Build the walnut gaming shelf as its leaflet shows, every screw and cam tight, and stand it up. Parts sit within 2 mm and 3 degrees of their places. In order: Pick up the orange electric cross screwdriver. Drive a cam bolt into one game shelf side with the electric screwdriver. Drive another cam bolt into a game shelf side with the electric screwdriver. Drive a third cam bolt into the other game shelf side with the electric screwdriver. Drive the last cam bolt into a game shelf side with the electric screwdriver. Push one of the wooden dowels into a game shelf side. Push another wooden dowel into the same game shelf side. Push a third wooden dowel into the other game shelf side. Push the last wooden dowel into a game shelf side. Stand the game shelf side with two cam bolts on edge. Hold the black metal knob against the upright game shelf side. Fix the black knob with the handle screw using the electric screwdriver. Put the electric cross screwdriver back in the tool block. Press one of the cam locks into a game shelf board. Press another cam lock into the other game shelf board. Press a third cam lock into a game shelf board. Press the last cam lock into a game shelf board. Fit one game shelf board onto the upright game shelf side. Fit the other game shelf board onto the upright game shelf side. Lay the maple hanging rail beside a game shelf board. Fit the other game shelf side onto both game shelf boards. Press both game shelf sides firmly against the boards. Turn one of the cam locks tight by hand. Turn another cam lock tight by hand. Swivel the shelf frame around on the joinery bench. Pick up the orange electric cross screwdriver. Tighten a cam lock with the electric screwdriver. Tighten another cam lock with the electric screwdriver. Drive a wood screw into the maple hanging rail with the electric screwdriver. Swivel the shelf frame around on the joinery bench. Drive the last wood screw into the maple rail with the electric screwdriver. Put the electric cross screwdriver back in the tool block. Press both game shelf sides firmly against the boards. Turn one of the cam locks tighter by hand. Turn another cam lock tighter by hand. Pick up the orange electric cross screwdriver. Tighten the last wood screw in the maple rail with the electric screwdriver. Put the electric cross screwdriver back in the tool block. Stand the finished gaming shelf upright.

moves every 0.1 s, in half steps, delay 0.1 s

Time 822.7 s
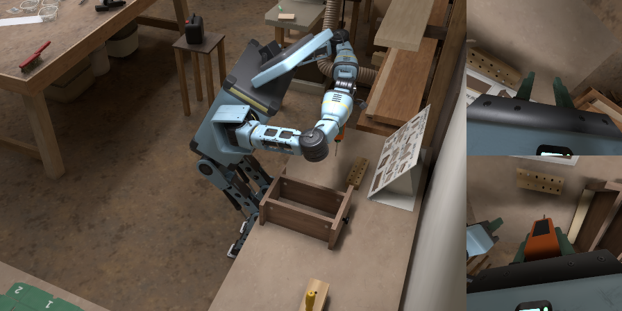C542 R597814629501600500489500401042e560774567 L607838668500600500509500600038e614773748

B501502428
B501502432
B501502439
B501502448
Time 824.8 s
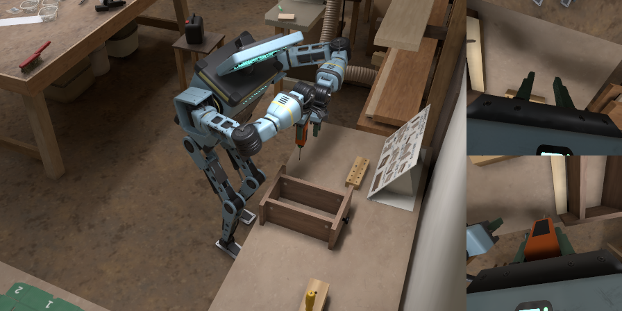C542 R554813630500600499458500409042e496774582 L575838664500600500540500592038e608773734

B460507501
B472505500
B487502500
hold
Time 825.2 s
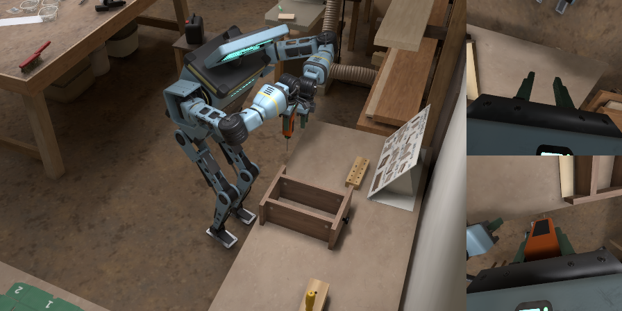C542 R545813641501600499458500409042e488774592 L566838675500600499540501592038e600773743

hold
hold
hold
hold
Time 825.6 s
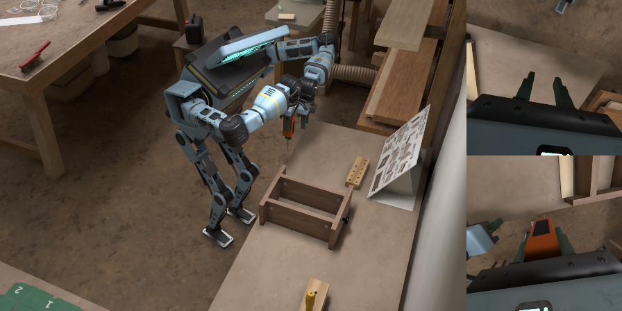C542 R546814640500600500458500409042e488774592 L567838673500600500540500592038e599773744

hold
hold
R513520491490498489500
R525542482479496476500
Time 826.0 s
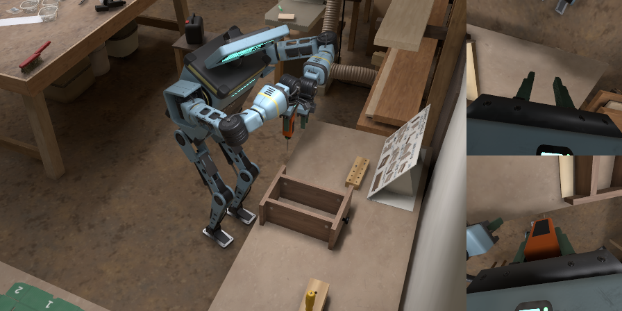C542 R547815639504600497459498409042e487774592 L567838674500600500540500592038e599773744

R536564470468492461500
R544576466459490449500
R538572470460488445500e487524486
R528562480466488446500e488522489
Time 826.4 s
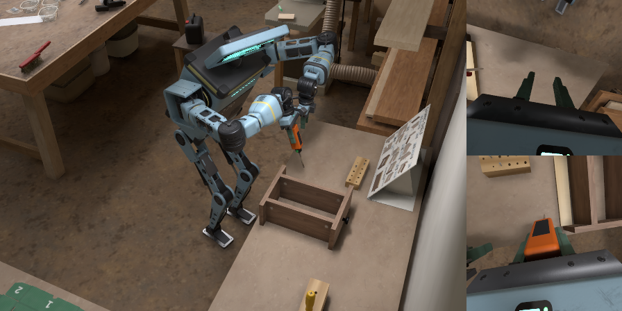C542 R554829634533591474463488408042e486778590 L567838674500600500540500592038e599773744

R512556484472488448500e486532488
R499556487475490451500e488544489
R488554491477490453500e486560488
R474552498478490455500e488564491
